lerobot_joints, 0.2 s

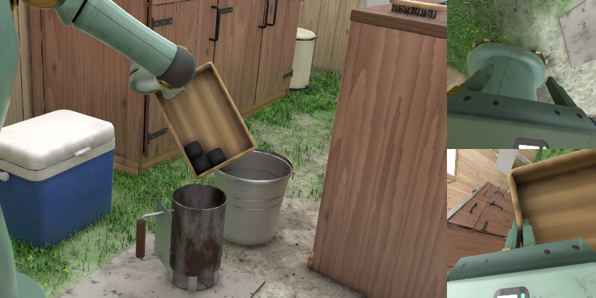R joints 23 59 -13 94 -16 -59 -13, 630 -618 569, 73 -65 -21, -56 -40 -73, 8. L joints 95 -6 -115 117 93 -90 155, 266 -49 482, -21 0 -98, 0 -100 0, 110. Torso joints 8. Camera -967 -278 1022, 89 -27 -38, -26 -96 8
{"right_j1.pos": 22.8, "right_j2.pos": 59.4, "right_j3.pos": -13.2, "right_j4.pos": 93.7, "right_j5.pos": -16.3, "right_j6.pos": -59.1, "right_j7.pos": -13.1, "right_grip.pos": 7, "left_j1.pos": 95.2, "left_j2.pos": -5.8, "left_j3.pos": -115.4, "left_j4.pos": 116.7, "left_j5.pos": 92.9, "left_j6.pos": -90.2, "left_j7.pos": 155.3, "left_grip.pos": 100, "t1.pos": 8.1}

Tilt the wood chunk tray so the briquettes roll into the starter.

{"right_j1.pos": 10.7, "right_j2.pos": 57.1, "right_j3.pos": -6.2, "right_j4.pos": 100.0, "right_j5.pos": -30.3, "right_j6.pos": -64.3, "right_j7.pos": -0.1, "right_grip.pos": 0, "left_j1.pos": 95.2, "left_j2.pos": -5.8, "left_j3.pos": -115.5, "left_j4.pos": 116.7, "left_j5.pos": 92.9, "left_j6.pos": -90.2, "left_j7.pos": 155.3, "left_grip.pos": 100, "t1.pos": 8.2}
